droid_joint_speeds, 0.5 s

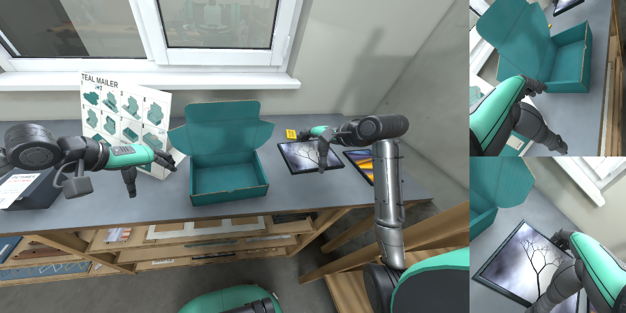R joints 15 24 20 126 31 -95 -1, 473 -350 896, 7 1 -100, 100 2 7, 96, tips 17 -25 117, 22 115 117, 5 114 123, -12 113 119, -29 107 100. L joints 60 68 -53 126 80 -56 -4, 446 136 903, 5 -5 -100, -56 82 -7, 96, tips 15 12 123, 21 -105 124, 4 -106 125, -12 -107 121, -29 -104 102. Torso joints 209. Base. Head -12 36. Camera 157 -18 1259, 68 -16 -72, -20 -98 3

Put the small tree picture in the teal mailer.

[0.01, -0.18, -0.63, 0.27, -0.53, 0.04, 0.41, 0.00, 0.000, 0.000, 0.000, 0.000, 0.000, 0.000, 0.000, 0.000, 0.000, 0.000, 0.000, 0.000, 0.000, 0.000, 0.000, 0.00, 0.00, 0.00, 0.00, 0.00, 0.00, 0.00, 0.00, 0.000, 0.000, 0.000, 0.000, 0.000, 0.000, 0.000, 0.000, 0.000, 0.000, 0.000, 0.000, 0.000, 0.000, 0.000, 0.000, 0.000, 0.000, 0.000, 0.00, 0.00]
